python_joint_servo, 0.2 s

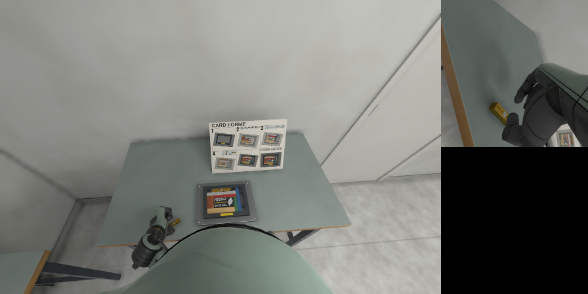R joints -72 -16 121 -35 -80 17, 306 282 49, 29 -30 -91, 71 70 0, 11, tips 23 35 128, 23 78 131, 8 53 89, -13 48 80. Torso joints 781. Base. Head 10 50. Camera 106 13 877, 63 11 -77, 17 -99 0
arm.servo_j([-1.249, -0.273, 2.109, -0.619, -1.391, 0.296])
arm.gripper.move(0.011)
arm.move_thumb(0.023, 0.035, 0.128)
arm.move_index(0.023, 0.078, 0.131)
arm.move_middle(0.008, 0.053, 0.089)
arm.move_ring(-0.013, 0.048, 0.080)
torso.move(0.781)
base.move(0.000, 0.000, 0.000)
head.move(0.169, 0.873)

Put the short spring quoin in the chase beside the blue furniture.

arm.servo_j([-1.242, -0.277, 2.077, -0.617, -1.355, 0.309])
arm.move_thumb(0.023, 0.035, 0.129)
arm.move_middle(0.008, 0.052, 0.089)
arm.move_ring(-0.013, 0.048, 0.079)
